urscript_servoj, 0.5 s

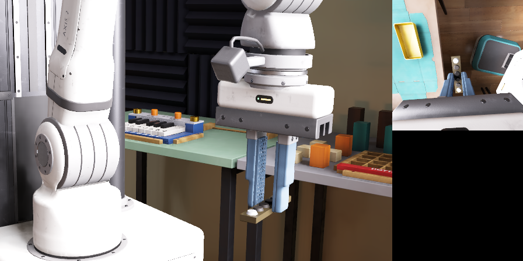R joints 1 7 110 0 63 71, 491 -8 938, -1 -1 -100, -95 -32 1, 17. Torso joints 337. Base. Camera 896 -449 1119, -75 63 -18, 64 77 3
servoj([0.0146, 0.1265, 1.9264, -0.0078, 1.1002, 1.2355])
rq_move(216)
set_torso([0.337])
set_base([0.000, 0.000, 0.0000])

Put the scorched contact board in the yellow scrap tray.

servoj([0.0146, 0.1253, 1.9275, -0.0078, 1.0996, 1.2355])
rq_move(228)
set_base([0.043, 0.000, 0.0039])
